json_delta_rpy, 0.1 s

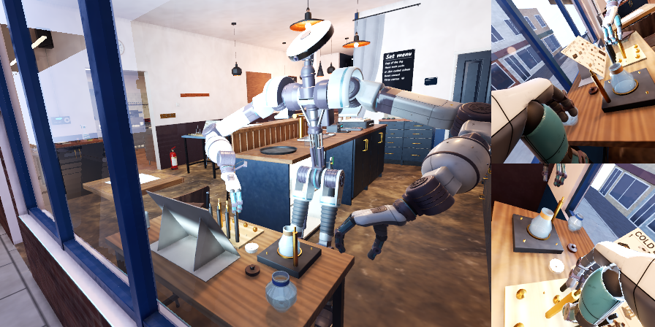R 482 -154 864, 3 3 -100, 64 76 4, 28, tips 22 34 153, 34 82 154, 9 81 154. L 569 432 892, 13 -23 -96, -47 84 -26, 68, tips 21 -14 153, 34 -102 155, 9 -102 154. Base. Camera 1310 658 1338, -73 -65 -22, -65 76 -6

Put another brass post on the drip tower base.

{"right": {"grip": 0.18, "thumb": {"thumb_x": 0.1, "thumb_y": -1.0, "thumb_z": -0.1}, "index": {"index_x": 0.3, "index_y": -0.1, "index_z": -1.0}, "middle": {"middle_x": 0.0, "middle_y": 1.0, "middle_z": -0.2}}}
